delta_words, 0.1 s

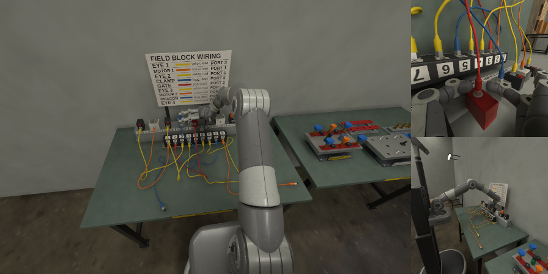R -71 688 729, -65 76 -7, -75 -65 -8, 25, tips 0 -26 158, 30 116 164, 0 23 160, -30 118 162. Base. Head -8 47. Camera 815, 0 73 68, 100 0 0

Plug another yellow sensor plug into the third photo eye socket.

R right 0 close 1t500500500i500508494m500500500r500505496 B500500500
